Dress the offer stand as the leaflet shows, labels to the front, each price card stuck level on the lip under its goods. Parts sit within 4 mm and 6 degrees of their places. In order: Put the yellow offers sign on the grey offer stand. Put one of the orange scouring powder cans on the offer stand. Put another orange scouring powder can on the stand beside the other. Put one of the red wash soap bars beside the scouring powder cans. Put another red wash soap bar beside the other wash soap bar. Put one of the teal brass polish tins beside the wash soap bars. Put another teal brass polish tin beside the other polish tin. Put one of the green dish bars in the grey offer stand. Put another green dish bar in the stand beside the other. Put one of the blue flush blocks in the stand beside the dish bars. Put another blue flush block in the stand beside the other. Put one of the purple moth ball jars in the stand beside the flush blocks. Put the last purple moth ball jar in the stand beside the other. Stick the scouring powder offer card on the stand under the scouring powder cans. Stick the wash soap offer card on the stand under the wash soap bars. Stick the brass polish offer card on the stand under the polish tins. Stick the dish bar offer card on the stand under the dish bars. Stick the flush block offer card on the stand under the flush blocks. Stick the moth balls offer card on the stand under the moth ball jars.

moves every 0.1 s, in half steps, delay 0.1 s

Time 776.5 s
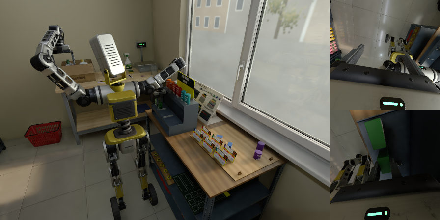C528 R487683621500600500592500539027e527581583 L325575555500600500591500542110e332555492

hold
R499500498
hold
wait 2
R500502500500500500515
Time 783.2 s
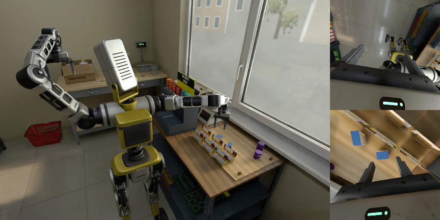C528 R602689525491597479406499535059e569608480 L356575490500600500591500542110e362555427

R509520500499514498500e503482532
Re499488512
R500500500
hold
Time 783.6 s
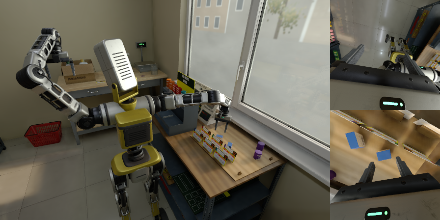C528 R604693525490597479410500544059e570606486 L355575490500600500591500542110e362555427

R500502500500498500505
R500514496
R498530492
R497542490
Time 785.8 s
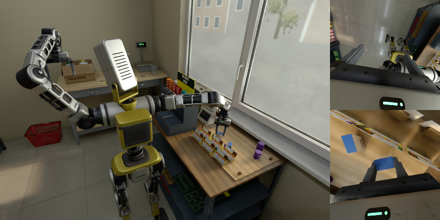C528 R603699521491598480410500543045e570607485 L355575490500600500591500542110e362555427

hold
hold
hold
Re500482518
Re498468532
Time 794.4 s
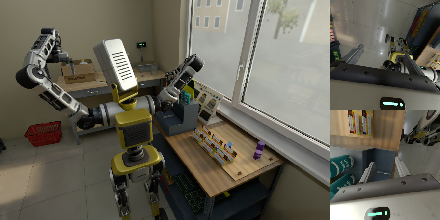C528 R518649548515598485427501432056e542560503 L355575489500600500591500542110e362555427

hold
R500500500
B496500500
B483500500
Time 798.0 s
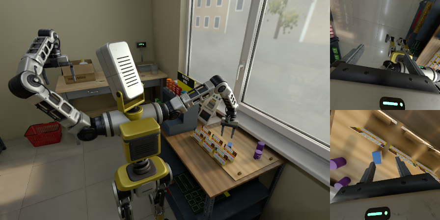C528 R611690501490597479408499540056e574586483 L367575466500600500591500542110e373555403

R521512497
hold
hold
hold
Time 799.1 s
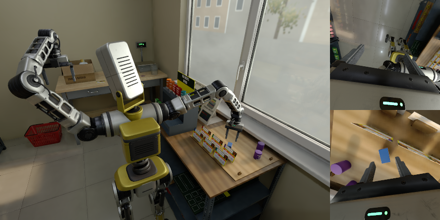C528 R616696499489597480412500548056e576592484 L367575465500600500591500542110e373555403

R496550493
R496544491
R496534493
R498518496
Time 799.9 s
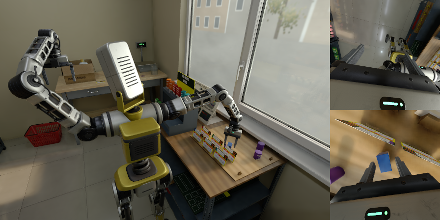C528 R615707497489597480412500548051e578599487 L367575466500600500591500542110e373555403

hold
hold
R500496500
R500480500
R499458498500496500500
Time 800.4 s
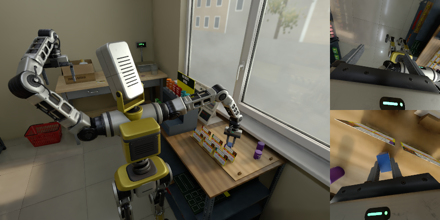C528 R615706498489597480412500548029e578599487 L367575466500600500591500542110e373555403

R501428497500480500500e488446470
R500402500500460500500
R495388503500438500500
R483388506500424500500
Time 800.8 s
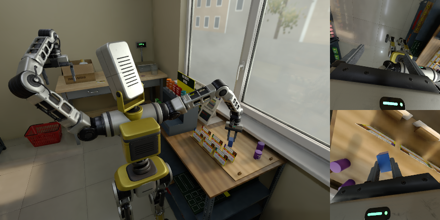C528 R615692497493598479406500534029e575588482 L367575466500600500591500542110e373555403

R454412520500418500500e455422464
R426444535498418501500e455436473
R400476547498418501500e458448492
R384494555500420500500e460458504
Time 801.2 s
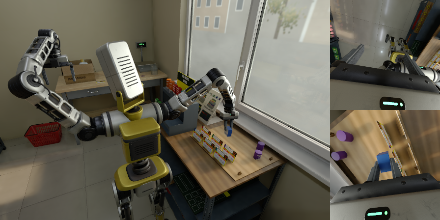C528 R606673501506597478403501475029e565571475 L367575465500600500591500542110e373555403

R376500557500420500500e464466513
R374502558499420503500
R374502558499420503500e492492511
R374502558499420503500e524520495
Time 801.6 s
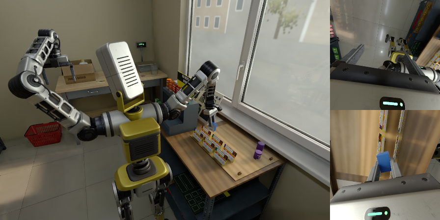C528 R580672514518597485436501423029e557563478 L367575465500600500591500542110e373555403

R375502559501420502500e545544500
R375502559501420502500e537544529
R374500560500420500500
R374500560500420500500
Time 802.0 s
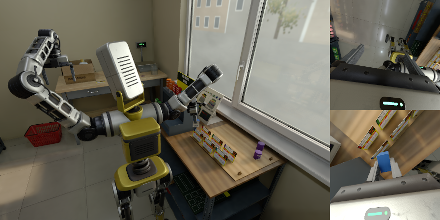C528 R553672526523597498492500400029e563569480 L367575465500600500591500542110e373555403

R375502559501422502500e500538589
R376502557499424503500e489542595
R379502558499422503500e477542594
R383502562499422503500e459526589
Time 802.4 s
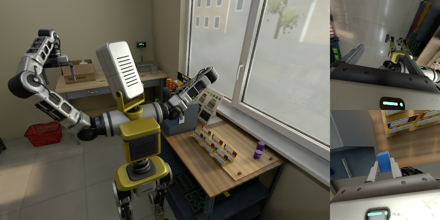C528 R525672539521597511549499413029e563578500 L367575466500600500591500542110e373555403

R399502575499420503500
R419502589499418503500
R448500608501416502500
R475500622501416502500
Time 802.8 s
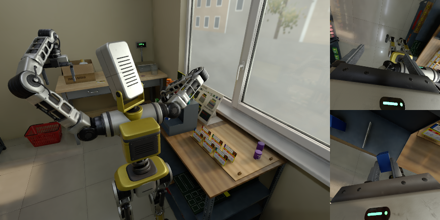C528 R504672555511597520590499457029e553581516 L367575466500600500591500542110e373555403

R495502625500418500500
R504506621500422500500
R506516589501436502500
R506530548501454502500
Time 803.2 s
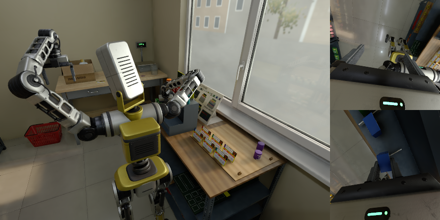C528 R500673580497598522599499516029e549588524 L367575466500600500591500542110e373555403

R505526520503474501500
R503512505502490499500
R501502502
hold
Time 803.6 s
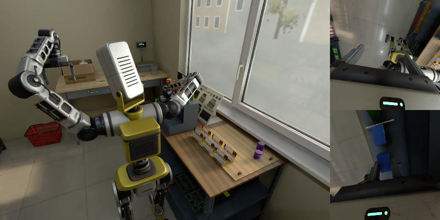C528 R501677586492597521592499538029e549592527 L367575466500600500591500542110e373555403

hold
R502508499
R501520497499500503500
R500530496
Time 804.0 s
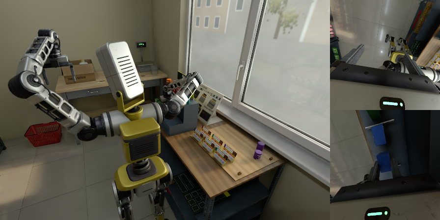C528 R501678587492597521592499538029e549592527 L367575466500600500591500542110e373555403

R501532497
R501526497
R500516500
hold
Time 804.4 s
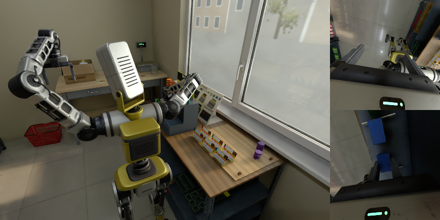C528 R501684586491597521592500538029e548594528 L367575466500600500591500542110e373555403

R500502500
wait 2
R500502500498500501515
hold
R500502500
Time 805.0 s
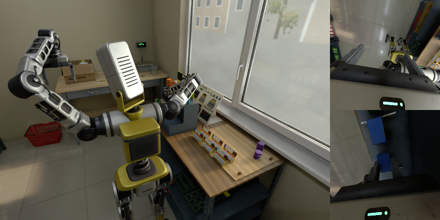C528 R501685586491597520592501538037e548595529 L367575465500600500591500542110e373555403

hold
R500496500
R500482500
R500464500500500500526
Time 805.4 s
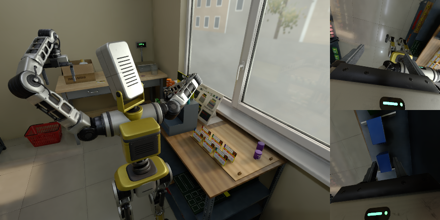C528 R501684586491598520592501538044e548595529 L367575466500600500591500542110e373555403

R500444500
R500428500e515484481
R500410500
R500402500
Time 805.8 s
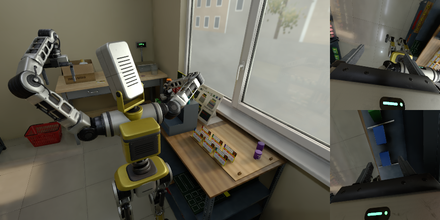C528 R501671586491598520592501538070e550591525 L367575466500600500591500542110e373555403

R500402500
R500414500
R500438500
R500462500
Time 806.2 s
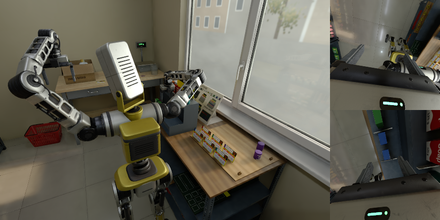C528 R501651586491597520592501539070e552586521 L367575465500600500591500542110e373555403

R501482502
hold
hold
hold
hold
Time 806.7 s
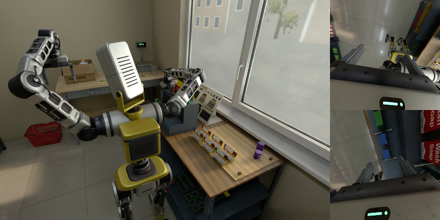C528 R501648586491598520592501538070e552584520 L367575466500600500591500542110e373555403

B499500500
B493500500
B482500500
B470500500
B460500500
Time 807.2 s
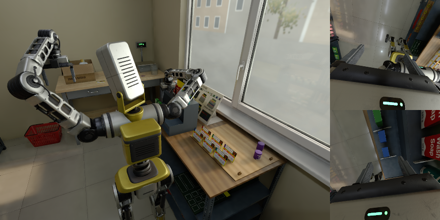C528 R503648582491598520592501538070e553584517 L369575462500600500591500542110e375555400

B451500501
B444500501
B439500500
B435500500
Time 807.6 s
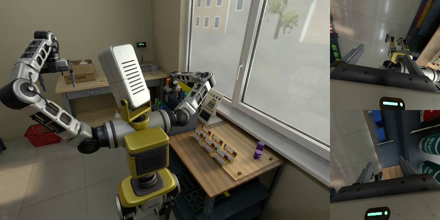C528 R512648562491598520592501539070e562584498 L378575441500600500591500542110e383555381

B434500500
B435500501
B438500501
B442500500
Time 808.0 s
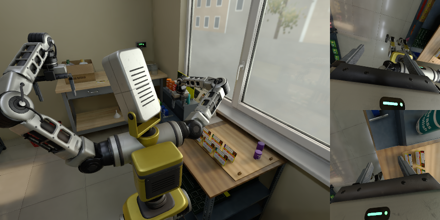C528 R524648535491598520592501539070e574584473 L390575414500600500591500542110e395555355

B449500500
B457500500
B467500500
B477500500
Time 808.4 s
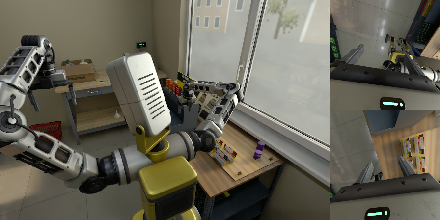C528 R533648516491597520592501539070e583584452 L399575395500600501591500542110e405555334

B489500500
hold
hold
hold
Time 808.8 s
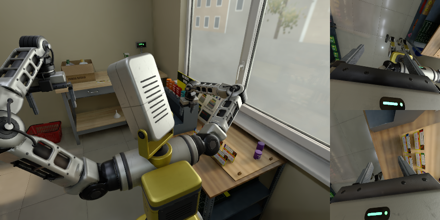C528 R535648512491598520592501539070e586584446 L401575391500600500591500542110e408555328

hold
hold
hold
R503502501500502500500
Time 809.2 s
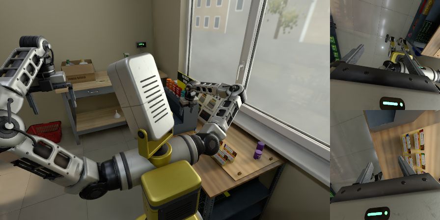C528 R535648512491598520592501539070e586584446 L401575392500600500591500542110e408555329

R518506496500514500500
R539514489498532501500
R571524481496554500500
R594534474494572501500
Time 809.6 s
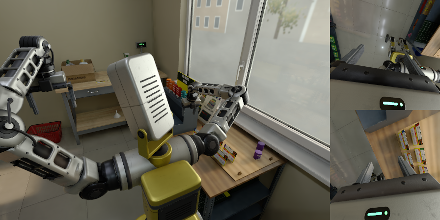C528 R541650511494598520597501523070e588585445 L401575392500600500591500542110e408555329

R603538469494582501500
R605540468494584501500
R607538467496584500500e547544464
R607538467494586501500
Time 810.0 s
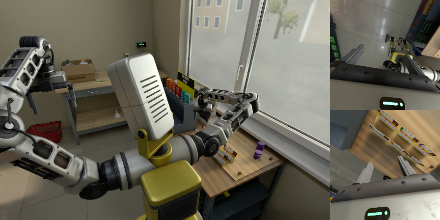C528 R563658504504599516593502463070e599591437 L401575392500600500591500542110e408555329

R607540467494586501500
R607540467495584503500
R607538467496584502500
R607536467496586502500
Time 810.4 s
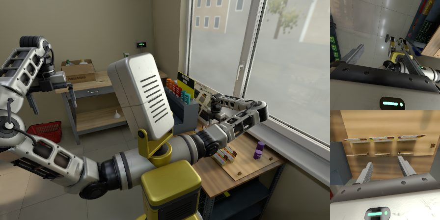C528 R586667497509599508552502415070e606597428 L401575392500600500591500542110e408555329

R605538468497586504500
R605538468500584504500
R603538469500584504500
R603538469500584504500
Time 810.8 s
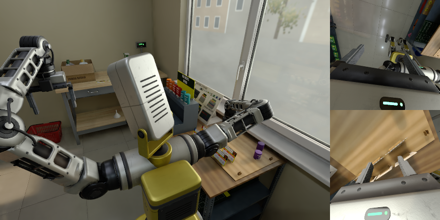C528 R609675490509600500490501400070e607593424 L401575392500600500591500542110e408555329

R601538470502584504500
R602538472502584504500
R602538472504582503500
R602538472504582503500
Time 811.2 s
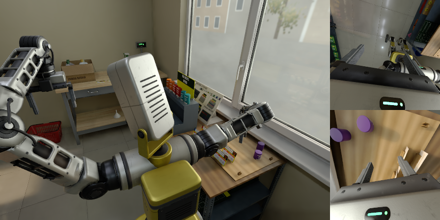C528 R631684484504600497432501426070e608597424 L401575392500600500591500542110e408555329

R600536473504582503500
R594536474504578503500
R574528479504560500500
R551518486503540501500
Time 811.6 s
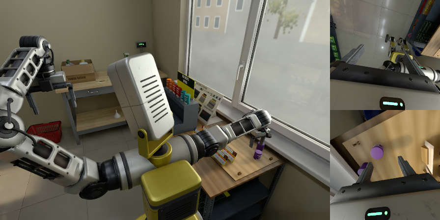C528 R652692478500600499403500477070e609608427 L401575392500600500591500542110e408555329

R526508494502522499500
hold
R503498501
hold
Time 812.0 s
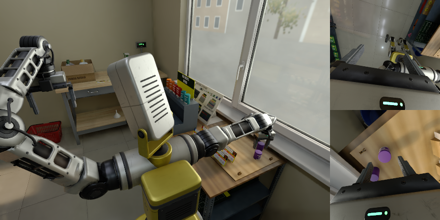C528 R657693477500600500400500491070e609614429 L401575392500600500591500542110e408555329

R500500500
hold
R500502500
R500514500
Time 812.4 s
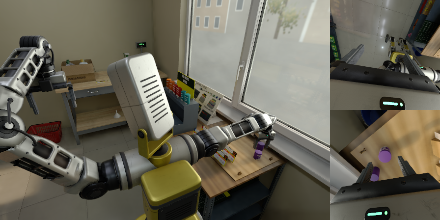C528 R657693477500600500400500491070e609614429 L401575392500600500591500542110e408555329

R500530500
R500546500
R500552500
R500546500
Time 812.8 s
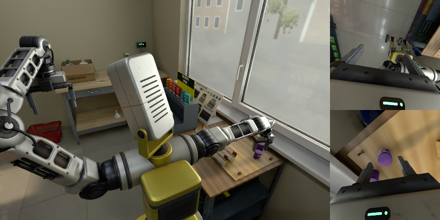C528 R657701477500600500400500491070e609618430 L401575392500600500591500542110e408555329

R500534500
R500520500
hold
hold
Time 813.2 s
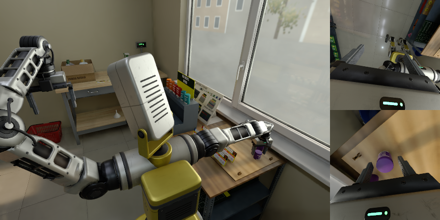C528 R657707477500600500400500491070e608625432 L401575392500600500591500542110e408555329

hold
R500500500500500500462
hold
hold
hold
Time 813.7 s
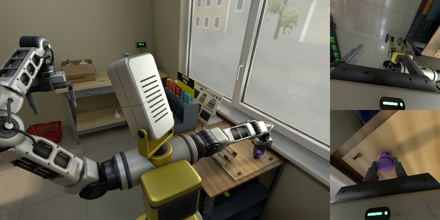C528 R657707477500600500400500491043e608626432 L401575392500600500591500542110e408555329

R500490500
R498472501500498500500
R490456498500482500500
R471448494500456500500
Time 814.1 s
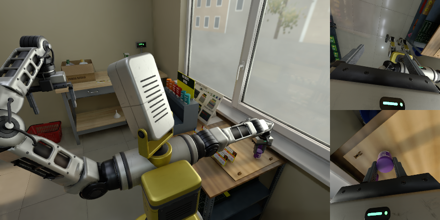C528 R657703477500600500401500488043e608623431 L401575392500600500591500542110e408555329

R455452491499436503500
R448460490499424503500
R445468492501420502500e500436469
R444468490500418500500
